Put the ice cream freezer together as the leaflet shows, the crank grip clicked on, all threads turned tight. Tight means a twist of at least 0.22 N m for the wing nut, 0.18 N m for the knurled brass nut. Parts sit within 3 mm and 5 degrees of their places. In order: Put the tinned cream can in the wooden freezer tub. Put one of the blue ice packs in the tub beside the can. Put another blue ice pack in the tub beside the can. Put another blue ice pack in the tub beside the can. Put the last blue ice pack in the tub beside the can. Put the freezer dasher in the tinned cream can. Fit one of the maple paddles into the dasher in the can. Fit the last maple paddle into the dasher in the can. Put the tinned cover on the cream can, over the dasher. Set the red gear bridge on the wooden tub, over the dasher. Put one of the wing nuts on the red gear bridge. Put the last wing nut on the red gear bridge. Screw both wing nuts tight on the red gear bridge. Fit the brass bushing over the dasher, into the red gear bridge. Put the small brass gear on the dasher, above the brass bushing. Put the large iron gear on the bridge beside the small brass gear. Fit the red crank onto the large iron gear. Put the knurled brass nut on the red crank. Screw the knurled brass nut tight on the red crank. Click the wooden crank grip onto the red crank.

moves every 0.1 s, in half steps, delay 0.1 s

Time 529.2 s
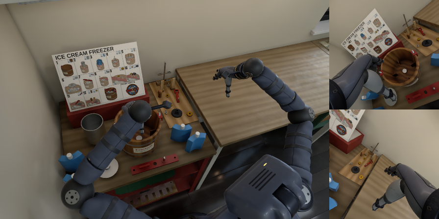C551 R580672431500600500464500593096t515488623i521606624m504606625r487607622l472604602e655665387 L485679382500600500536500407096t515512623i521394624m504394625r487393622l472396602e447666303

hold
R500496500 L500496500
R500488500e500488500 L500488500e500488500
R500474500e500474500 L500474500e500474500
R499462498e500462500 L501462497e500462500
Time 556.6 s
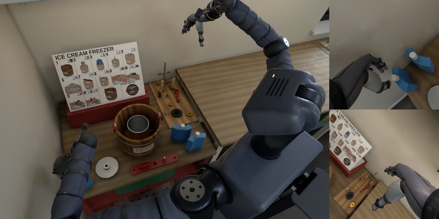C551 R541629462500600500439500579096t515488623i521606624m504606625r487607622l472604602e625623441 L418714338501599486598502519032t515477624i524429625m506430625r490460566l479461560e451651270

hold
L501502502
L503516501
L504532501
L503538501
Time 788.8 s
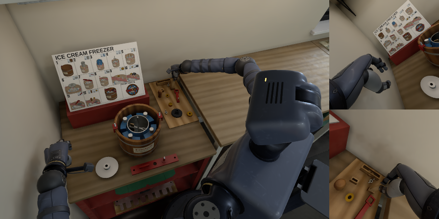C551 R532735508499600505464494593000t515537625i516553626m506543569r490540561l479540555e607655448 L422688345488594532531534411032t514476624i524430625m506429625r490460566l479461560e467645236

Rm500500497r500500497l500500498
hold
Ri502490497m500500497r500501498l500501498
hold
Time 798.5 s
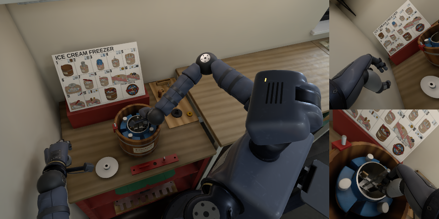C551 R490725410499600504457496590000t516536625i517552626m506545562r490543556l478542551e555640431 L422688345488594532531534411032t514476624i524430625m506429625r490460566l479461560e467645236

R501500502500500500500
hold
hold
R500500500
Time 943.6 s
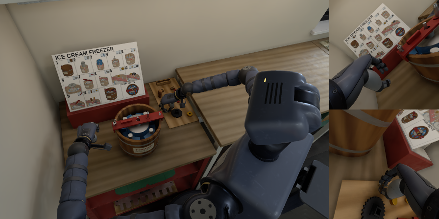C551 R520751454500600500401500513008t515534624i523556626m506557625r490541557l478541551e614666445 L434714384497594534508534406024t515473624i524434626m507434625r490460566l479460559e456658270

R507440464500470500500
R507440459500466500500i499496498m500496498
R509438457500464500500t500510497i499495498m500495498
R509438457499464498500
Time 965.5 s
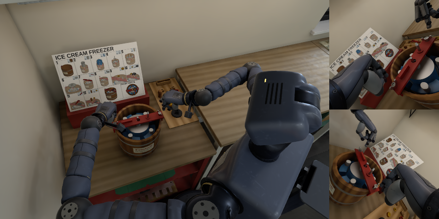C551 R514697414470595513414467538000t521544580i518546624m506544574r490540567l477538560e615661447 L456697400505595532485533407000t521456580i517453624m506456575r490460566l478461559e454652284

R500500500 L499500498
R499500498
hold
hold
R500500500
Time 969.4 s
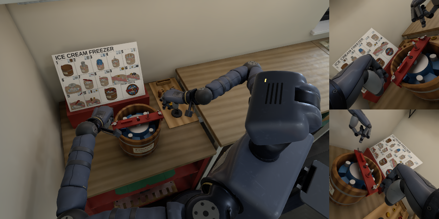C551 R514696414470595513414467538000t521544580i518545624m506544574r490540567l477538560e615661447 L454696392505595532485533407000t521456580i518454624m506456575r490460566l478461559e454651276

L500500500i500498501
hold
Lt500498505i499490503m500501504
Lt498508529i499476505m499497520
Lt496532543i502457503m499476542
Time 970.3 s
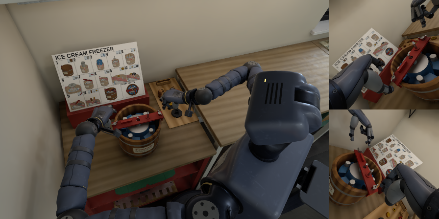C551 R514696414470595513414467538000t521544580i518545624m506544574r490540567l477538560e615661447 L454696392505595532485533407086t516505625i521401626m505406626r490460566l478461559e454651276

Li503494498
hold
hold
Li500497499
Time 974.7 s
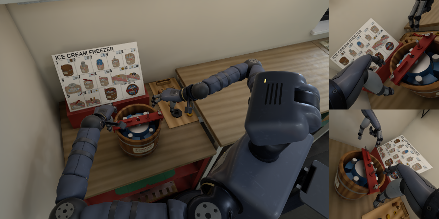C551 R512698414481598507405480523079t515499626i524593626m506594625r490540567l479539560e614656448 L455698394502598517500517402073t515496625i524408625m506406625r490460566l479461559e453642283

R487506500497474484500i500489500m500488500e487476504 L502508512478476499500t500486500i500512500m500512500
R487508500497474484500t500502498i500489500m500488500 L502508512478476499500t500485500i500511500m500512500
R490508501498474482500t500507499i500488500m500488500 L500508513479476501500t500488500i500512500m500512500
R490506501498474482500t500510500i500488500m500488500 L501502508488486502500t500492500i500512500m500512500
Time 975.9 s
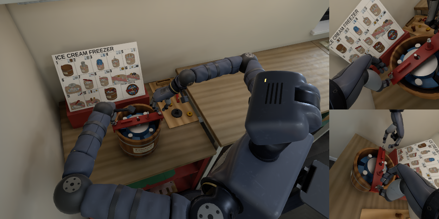C551 R509700415500600500400500493018t516531623i523564624m506564624r490540565l478539559e607651449 L455700397500600500519500402026t515473624i524432625m506432625r490460566l479461559e455637294

R500530500 L502530499i500499500
R500538500m500506502l501500501 L502536499
R500534500 L500532500500500500500
R502520499 L500520500
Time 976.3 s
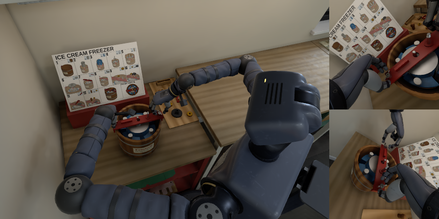C551 R509706414500600500400500493029t515525624i524569625m506569625r490540566l479539560e607653449 L455706397500600500519500402029t515476625i524431625m506431626r490460566l479461560e455640294

hold
L500500500500500500500
Rt500503501i500497501m500496500 Lt500494500i500504500m500505500
R500500500m500495500 Li500505500
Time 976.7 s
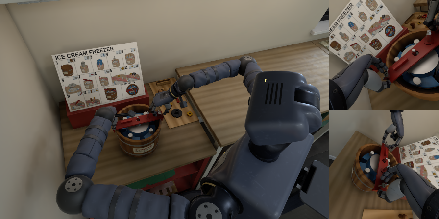C551 R510708414500600500400500493029t515525624i524569625m506569625r490540566l479539560e607654448 L455708396500600500519500402028t515475625i524431625m506432626r490460566l479461560e455641295

Rt500504500i500496500m500495500 Lt500494500i500505500m500506500
Rt500505500i500494500m500495500 Lt500495500i500505500m500506500
R499500498t500505500i500494500m500495500 Lt500495500i500505500m500506500
Rt500504500i500494500m500495500 Lt500495500i500505500m500506500
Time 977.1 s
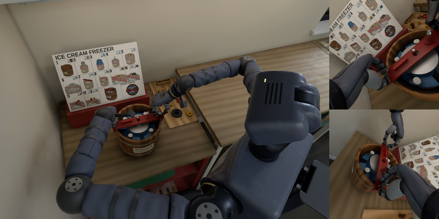C551 R509708414500600500400500493017t515531625i524562626m506562626r490540566l479539560e607654448 L455708397500600500519500402013t515467625i524438626m506440626r490460566l479461560e455641295

Rt500505500i500494500m500499500 Lt500495500i499500500m500506500
Rt500505500i500494500 Lt500499500m500506500
Rt500505500i500494500 Lm500506499
Rt500500499i500493499 Lt501486496i499508498m500505497r500500499l500500499
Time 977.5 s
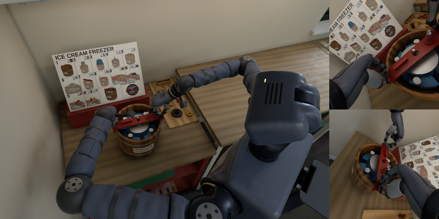C551 R509708414500600500400500493010t515534625i524556626m506562626r490540566l479539560e607654448 L455708396500600500519500402009t515466625i523437626m506446626r490460566l479461560e455641295

Rt502522491i498490495m499488494r500500499l500500499 Lt504465484i498518494m499514491r500500497l500500498
Rt506541477i495481489m499478488r500500497l500500497 Lt505461479i497520492m499516489l501500497
Rt507545472i495482489m499476486l501500497 Lt506461478i497520492r500500497l501499497
Ri496486492m500476487r500500497 Lt507458474i496524489m498514492r500500497
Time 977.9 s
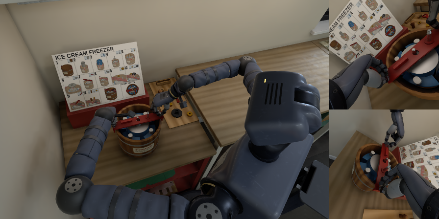C551 R510708414501600500400501493001t514538623i523548623m503560625r490540564l479539558e607654448 L455708396500600500520500402002t515462624i523439626m506451623r490460564l479461557e455641294

Rt509546468i496484490m502474484r500500497l501501498 Lt509454469i496528486m500515490r500500497l501499498
Rt510549463i495481488m500471482l500500498 Lt510451464i495530484m500517489r500500497l500500498
Rt509549463i495480488r500500497l500500498 Lt510449461i494532483m499518488r500500497l500500498
Rr500501497l500500498 Ll500500498
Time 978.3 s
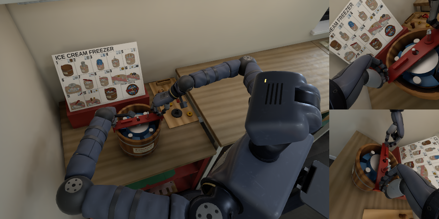C551 R510708414500600500400500493001t515539623i522549623m505560625r490540561l479540555e607654448 L455708396500600500520500402001t515461624i524439626m505451623r490460560l479460554e455641294

Rl500501498 Lr500499497l500499498
hold
Rr500501498l500501498
Lm499517488r499499499l500499499
hold
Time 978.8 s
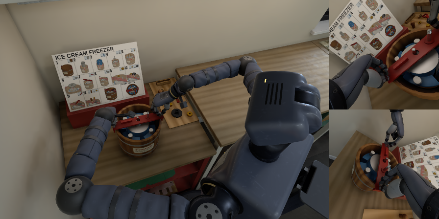C551 R510708414500600500400500493001t515539623i522549623m505560625r490541557l478541552e607654448 L455708396500600500520500402001t515461624i525440626m506451623r490459557l479459552e455641294

Rr500501499l500501499
Lm499517489r500499499
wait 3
Li493532482m499516489
hold
hold
Rt508548464i495481489m499470481r499501499
hold
hold
R496498501500528500500 Li493533481m499515490
R497498503500558500500
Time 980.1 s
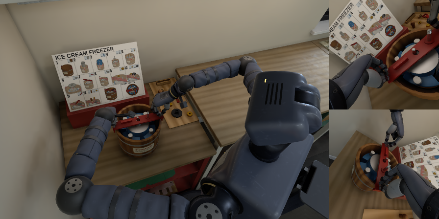C551 R510708414500600500400500495001t515539623i523548623m505560625r490543556l478542551e607654448 L455708396500600500520500402001t515461624i525440625m505451623r490457556l478458551e455641294

R495498504500570500500i495483490m498470480
R496498506500572500500e458512495
R498498507500572500500i496485491
R499498509502574499500
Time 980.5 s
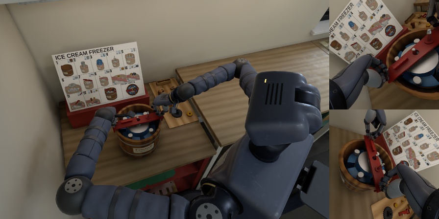C551 R509708414500600499413501549000t511539622i522545622m508562625r490543556l478542551e599658447 L455708396500600500520500402001t515461624i524439625m506451623r490457556l478458551e455641294

R499498511502574499500t513548464i497488492m496467478 Lm499515491
R503498514502570499500t515548464i498490494
R504498513502546499500t517550463m495464476
Rt518549463i498493497m495463475 L503500503498504501500
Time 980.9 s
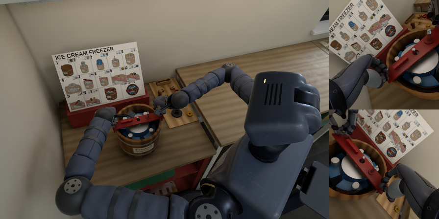C551 R508708414499600500440500580000t506540622i521542619m509563625r490543556l478542551e589662444 L455708396500600500520500402001t515461624i524439626m506451623r490457556l478458551e455641294

L503500503498528501500i493534480m499514492
Rt520549463i499495498m495462474 L504500505499552498500
Ri499498499m495461473 L506500504499566498500
Rt521550462i499497499 L508500504500570500500
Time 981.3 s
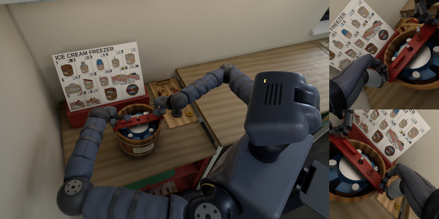C551 R508708414499600500442499582000t506540622i521541620m509564626r490543556l478542551e587663444 L454708396501600500495500400001t516461624i524439626m506452623r490457556l478458551e455643294

Ri499494497 L509500503500572500500
Rt522550462i499496498 L511498502498574501500t507450461i494536479m499512493
L513498502498574501500m499509494e517516556
Rt522551461m496460472 L515498501497570499500m499507495e520506561
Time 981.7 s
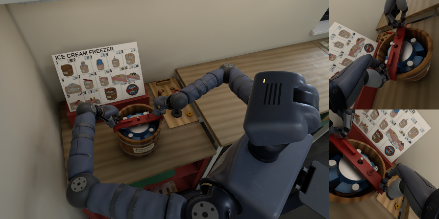C551 R508708414500600500443500582000t507540622i522540620m508563625r490543556l478542551e587663444 L454708397500600500446500416000t519460623i522437626m505455622r490457556l478458551e456651300

Rt522551460i499499499e499490503 L515498499497548499500t504451462i495538478m499505497
L516498499m499501500
L516498499498508501500t501451462m500497502
Lm501500500
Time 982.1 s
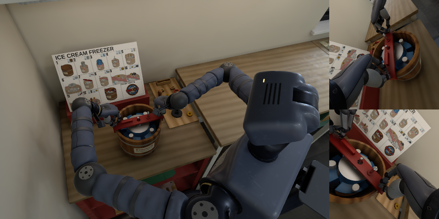C551 R509708414500600500442500582000t507540622i522541620m508564626r490543556l478542551e587662444 L454708397501600501427501432000t521460623i522436626m505459620r490457556l478458551e459652309

Rt523551459i498497499
Lt501452463i496537480m499511490
Lm498509492
Ri498495497 Lt500452463m499506495
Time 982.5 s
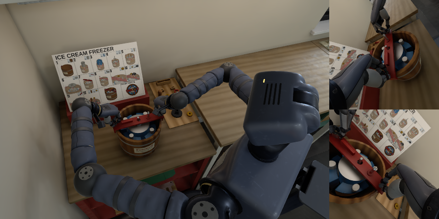C551 R509708414500600500442500582000t508540622i521542621m508563626r490543556l478542551e587662444 L454708397500600501426501432000t521460623i522436626m504463616r490457556l478458551e459652309

L513498500i496538478m501497503
R505498509i499493496m497461473 L511498501m501494506
R506498506 L508498499
R504498505499504498500 L506498500t499452464
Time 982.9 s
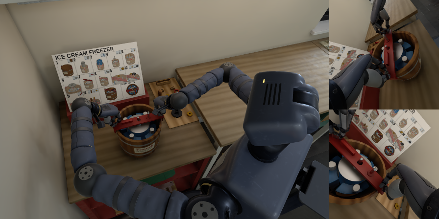C551 R508708414500600500443499582000t507540622i520542621m507563625r490543556l478542551e587662444 L454708396501600501426501432000t522459623i522436626m505466613r490457556l478458551e459652309

R503498503t521546470i499495498m497468481 L504498501t499458473i497534483m501495504
Rt509519493i499499499m498486494 L506498500t497483493i499514496m500500499
R504498505t500499500i499501500m499500500 L509498501t500501500i500499500m500503496
Rt500498500i500502500m500501500 Lt500502500i500498500m500501497
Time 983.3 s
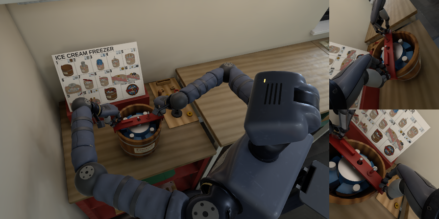C551 R509708414500600500443500582000t506539622i520542621m507564626r490543556l478542551e587662444 L454708397501600501426501433000t522461624i521436626m504463616r490457556l478458551e459652309

R504498507t501497499i500503500m500503499 L508496499t500502499i500496500m500498499
Rt501497499i500504500m500504499 L506484498t499502499i500495500m500496501
R506496504t505488501i501521503m499511500r500499502l500500502 L504468499t496510500i501489499m501475508r500502503l500501503
R506484504t509484502i502530504m499513500r500498506l501498505 L502460499t493515500i502487499m502474509r500502506
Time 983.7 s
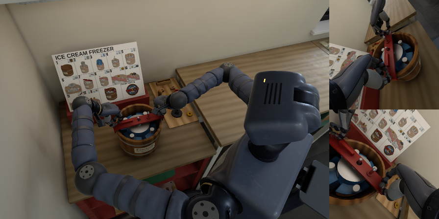C551 R509708414500600500444500583007t506535622i520544620m508568625r490543556l478542551e587662444 L455706397501600500425501434004t522465623i521430626m504461614r490457556l478458551e459652309

R504468505t508488502i503534503m498512499r500499504l500499503 L500464500t494511501i502492499m501474509r500502506l501503504
R501464504t504496501i503523501m499504499r500499506l501498505 L500480500i501501500m500486505r500500503l501501505
R500466500t501501501i502503501m500496500r500499505l500500503 Li501507500m500492502r500500502
R499478498i501494502m500492501l501500502 Li500508500m500496501r500500502
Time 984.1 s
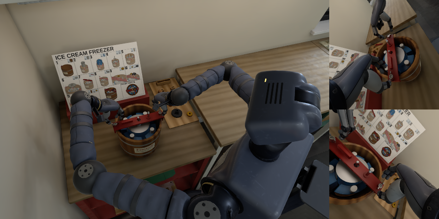C551 R509702415500600500444500583043t514522624i523579624m506580625r490541562l478540556e586660444 L456700397500600500425500434035t516478624i523422625m506432625r490460562l479461557e459649309

Rt501501500i500492501m500492500l500500502 Lr500500502l500500502
Rm500495500r500500502 Li500503500r500500502
Rr500500501 L501500502r500500502
Rm500499500l501500501 L501500502500498500500t499498500i500502500m500501500
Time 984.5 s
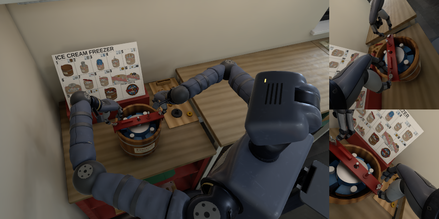C551 R509700415500600500444500583034t515523624i524571625m506572625r490540566l478540559e586659445 L455700397500600500425500434033t516478624i524429625m506430625r490460565l478461559e459649309

Rl501499501 L503500501500486500500t500494499i500502500m500503499
L504502501501472502500t500499500i500501500m500501500
L504516501501476502500t501493498i500504499m500504499l500500499
L502530499t500502500i500500501m500499500l501500500
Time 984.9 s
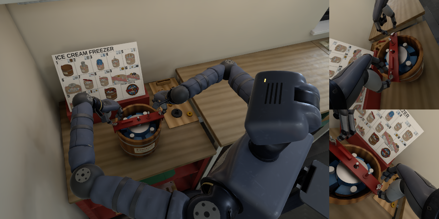C551 R509700415500600500444500583033t515523624i524571625m506571625r490540566l479539560e586659445 L456701397499600500435500424027t515474624i524431625m506432625r490460566l478461559e457649305

L500536500i500499501m500499501e501510502
R499500503 L498534501t499504501i500498500m500498501l500500501
L500522500
L502508499
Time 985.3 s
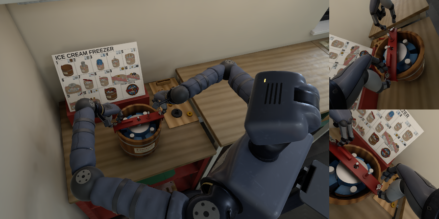C551 R509700415500600500444500583033t515523624i524571625m506571625r490540566l479539560e586659445 L456708397500600500436500423029t515476624i523431625m506431625r490460566l479461560e458651305

hold
Lt500497500i501501501m500504500
Lt500495501i501503501m500505500
L502500499t500495500i500504500m500505500
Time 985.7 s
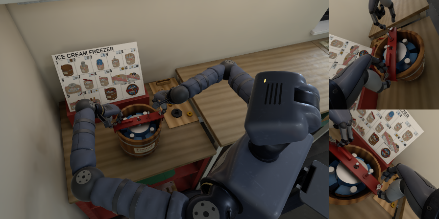C551 R509700415500600500444500583033t515523624i524571625m506571625r490540566l479539560e586659445 L456708397500600500436500423027t515475624i523432625m506433625r490460566l478461560e458652305

Lt500500499i500506500m500505500
Lt500501500i500503500m500505500
Lt500501500i501500500m500505500
Lm500506499
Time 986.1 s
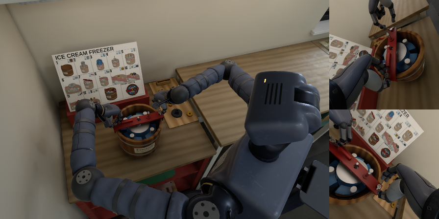C551 R509700415500600500444500583033t515523624i524571625m506571625r490540566l479539560e586659445 L456708397500600500436500423021t515474624i523436626m506439626r490460566l478461560e458652305

Lm500506500
Li500499500m500505500
Lm500505500
Lt500491498i499505499m500503498
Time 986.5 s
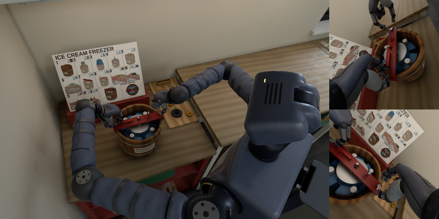C551 R509700415500600500444500583033t515523624i524571625m506571625r490540566l479539560e586659445 L456708397500600500436500423018t515474625i524435626m506446625r490460566l478461560e458652305

Lt503468488i498516495m499513492r500500498l501500498
Lt506452473i497526489m498521485r500500497
Lt506451467i496530485m497523484l501500497
Lt504453468i493531484m498514491r500500497
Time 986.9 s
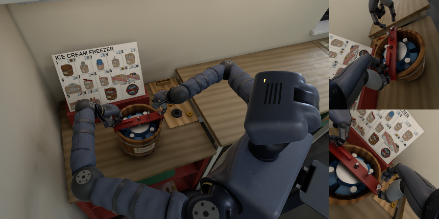C551 R509700415501600500444500583033t515523624i524571625m506571625r490540566l479539560e586659445 L455708397499600500437500423000t520464622i528438625m505460617r490460564l479461558e458652305

Li490531484m500504499r500500497l500500497
Lt502457469i493533482m501492509
Lt503457469i494535481m501490509r500500497l500500498
Ll500499498
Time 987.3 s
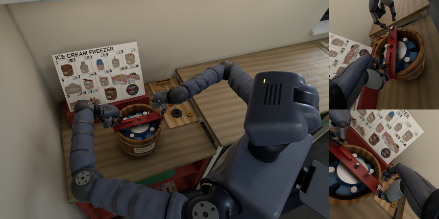C551 R509700415501600500444500583033t515523624i524571625m506571625r490540566l479539560e586659445 L455708396499600500437500423000t519460621i524437625m504470611r490460560l479460555e458652304

Lm501490509r500499497l500499498
hold
Li494536480m500489510l500499498
Lt502458469m501488510r500499499
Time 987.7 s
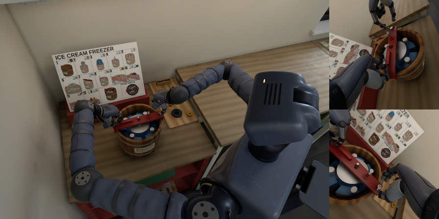C551 R509700415501600500444500583033t515523624i524571625m506571625r490540566l479539560e586659445 L455708396499600500437500423000t519460621i524437625m504470611r490459557l478459552e458652304

hold
Lm502486510r499499499l500499499
hold
Li494537479m501485512r499499499
Lt501458469m502484513
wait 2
L512498504499522498500
L514498504499542498500
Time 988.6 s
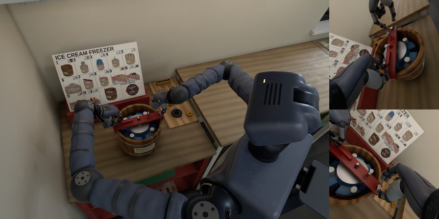C551 R509700415501600500444500583033t515523624i524571625m506571625r490540566l479539560e586659445 L455708396499600500435500424000t519460621i523436625m504470612r489458556l478458551e458652304

L515498506499550498500t500458470i495538478m501484512r500499500
L516498503498552501500
L517498501498552501500
L516498499497552499500t498454468i495542476m501491509
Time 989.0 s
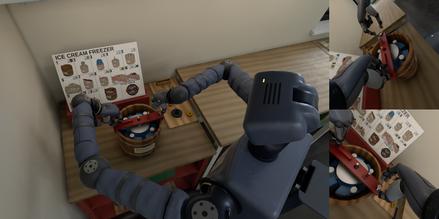C551 R509700415501600500444500583033t515523624i524571625m506571625r490540566l479539560e586659445 L455708397499600500414499449000t521460621i521436625m505463618r490457556l478458551e461653314

L516498497499552498500t498455469i496538481m498519485
L515498495500550500500t497455469m497522482
L517498494498534501500t495455468i496538481m498515487
Li496538480m500501500
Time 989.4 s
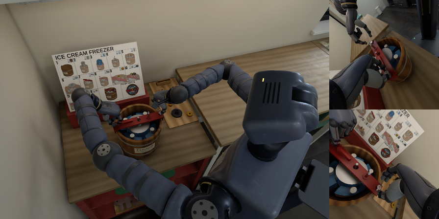C551 R509700415501600500444500583033t515523624i524571625m506571625r490540566l479539560e586659445 L455708398500600501402500478000t525460622i521437626m503476608r490457556l478458551e468652327

Lt493453467i495538480m501497505
L512500492497508499500
Lt500452464i496537482m500500501
Lt500452463m499501498
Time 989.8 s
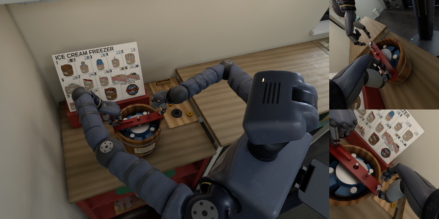C551 R508700415501600500444500583033t515523624i524571625m506571625r490540566l479539560e586659445 L455708398500600501402500480000t525460622i521437626m504474612r490457556l478458551e470652329

L514500491
hold
hold
L513500494i495538481m500500501
L511500494
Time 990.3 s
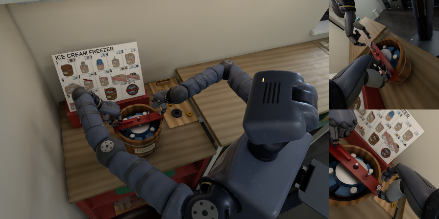C551 R508700415501600500444500583033t515523624i524571625m506571625r490540566l479539560e586659445 L455708397500600501402500481000t527460622i521437627m503476609r490457556l478458551e470652329

L509500495
L507500496
L508500497
L508500497t499461476i497532486
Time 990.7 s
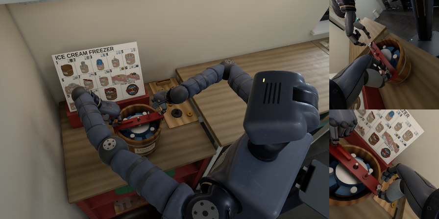C551 R509700415501600500444500583033t515523624i524571625m506571625r490540566l479539560e586659445 L455708398501600501402501481000t527459622i522436627m503475610r490457556l478458551e472652331

Lt498485494i499511497
L509500495t499501500i500499500m500499500
L509500495t499502500i500498500m501498501
L506500494t499502499i500496500m501496501
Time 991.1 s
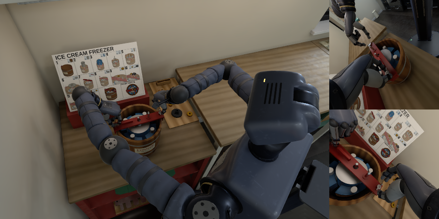C551 R509700415501600500444500583033t515523624i524571625m506571625r490540566l479539560e586659445 L456708398500600500402500482000t528463623i521437627m503475610r490457556l478458551e472652332

L504500494t499501499i500494500m501495501
L504496494t493510501i502487499m502474510r500502503l501502503
L503482495t488517501i503485498m502469511r500501503l501503504
L501468497t485518501i503485498m502468511r500502506l500501503
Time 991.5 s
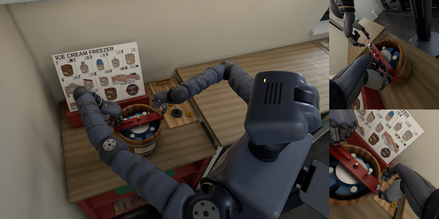C551 R509700415500600500444500583033t515523624i524571625m506571625r490540566l479539560e586659445 L456708397500600500402500482009t525469623i520432626m505459617r490458558l478459552e471652331

L502460499t486514500i504488499m501479506l500501502
L502464499t496501501i503496500m501488503l500500502e496478495
L500480500t502495501i501507501m500494501r500500502e497482497
L500494500t504493500i499511501m500497500r500500502l501500502
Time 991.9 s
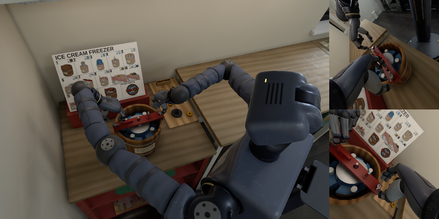C551 R509700415500600500444500583033t515523624i524571625m506571625r490540566l479539560e586658445 L456700397500600500402500483041t513482625i525420625m507431625r490459563l478460556e470647330

Lr500500502
Lm500499500r500500502l500500502
L497498499500498500500r500500502l500500502
R502496499 L492492494501488497500
